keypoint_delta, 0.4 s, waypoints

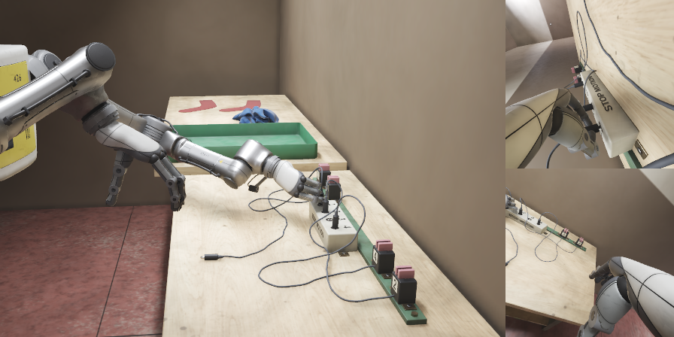R -194 349 975, 0 100 0, 99 0 -13, 104, tips 9 -10 133, 25 112 135, 7 113 135, -11 113 131. L 190 528 1482, 90 42 14, -16 2 99, 0, tips 18 -39 121, 19 -62 123, 7 -48 68, -11 -47 60. Base. Camera 599, 0 29 96, 100 0 0

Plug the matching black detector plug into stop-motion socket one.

R501500500500500501500501501 L500514500501500497499501506t503472487i506526483m500500500r500500500 B500500500
